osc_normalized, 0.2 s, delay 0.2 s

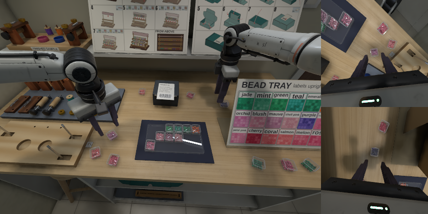R 623 -264 63, -2 -8 -100, -100 9 1, 51. L 441 195 68, 7 6 -100, -69 72 0, 51. Base. Camera 150 1 482, 69 1 -72, 1 -100 0

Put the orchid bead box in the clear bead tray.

[-0.011, -0.049, 0.014, 0.000, 0.000, 0.000, 0.21, 0.000, 0.000, 0.000, 0.000, 0.000, 0.000, 0.21, 0.000, 0.000, 0.000]
